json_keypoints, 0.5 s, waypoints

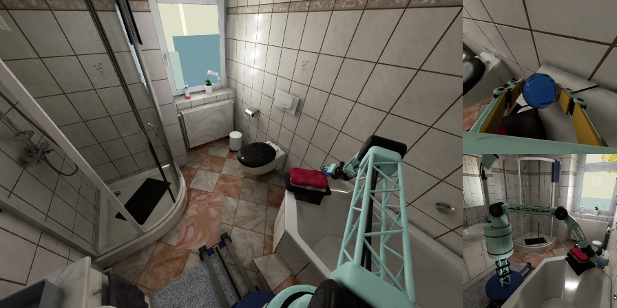R 943 -724 54, 67 -23 -70, -55 -80 -26, 88. Base. Camera 65 203 1082, 75 -6 -65, -8 -100 0
{"arm": {"points": [862.2, -696.5, 138.5, 972.5, -681.0, 68.1, 913.2, -767.3, 39.8]}, "base": [0.0, 0.0, 0.000]}

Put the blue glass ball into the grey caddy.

{"arm": {"points": [832.6, -696.8, 234.4, 939.9, -684.3, 162.3, 886.0, -763.4, 136.5]}, "base": [-0.2, -0.1, 0.000]}
